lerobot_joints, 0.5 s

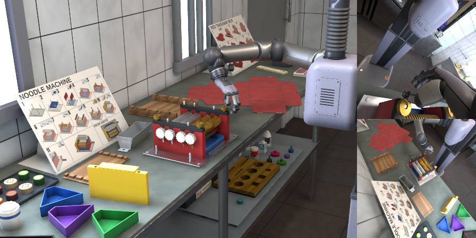R joints 93 32 91 93 -50 -91 -86, 394 -1 137, 0 0 -100, -86 51 0, 23, tips 22 23 104, 20 59 105, 5 58 105, -9 36 47. Torso joints 771. Base. Camera -261 1503 714, 47 -81 -35, -87 -49 -3
{"j1.pos": 93.0, "j2.pos": 31.5, "j3.pos": 91.3, "j4.pos": 93.3, "j5.pos": -50.2, "j6.pos": -90.9, "j7.pos": -86.0, "grip.pos": 29, "thumb_x.pos": 22.1, "thumb_y.pos": 22.6, "thumb_z.pos": 104.0, "index_x.pos": 20.2, "index_y.pos": 58.5, "index_z.pos": 105.0, "middle_x.pos": 4.8, "middle_y.pos": 58.0, "middle_z.pos": 104.6, "ring_x.pos": -8.7, "ring_y.pos": 35.8, "ring_z.pos": 47.3, "t1.pos": 771.1, "forward.pos": 0.0, "left.pos": 0.0, "turn_left.pos": 0.0}

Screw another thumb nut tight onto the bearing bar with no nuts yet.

{"j1.pos": 93.4, "j2.pos": 25.5, "j3.pos": 90.4, "j4.pos": 82.0, "j5.pos": -50.8, "j6.pos": -100.9, "j7.pos": -100.3, "grip.pos": 33, "thumb_x.pos": 11.3, "thumb_y.pos": 19.0, "thumb_z.pos": 104.7, "index_x.pos": 20.1, "index_y.pos": 57.8, "index_z.pos": 105.0, "middle_x.pos": 4.8, "middle_y.pos": 59.0, "middle_z.pos": 104.6, "ring_x.pos": -8.7, "ring_y.pos": 34.8, "ring_z.pos": 51.3, "t1.pos": 771.0, "forward.pos": 0.2, "left.pos": 0.2, "turn_left.pos": 0.0}
